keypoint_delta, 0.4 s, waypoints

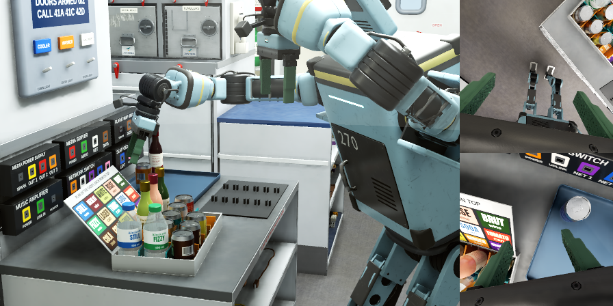R -281 457 1773, -34 94 -10, -29 0 96, 68. L 95 204 1309, 0 100 0, -33 0 94, 110. Base. Camera 639, 0 25 97, 100 0 0

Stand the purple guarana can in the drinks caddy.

R443544564462493514501494521 L500500500 B500500500
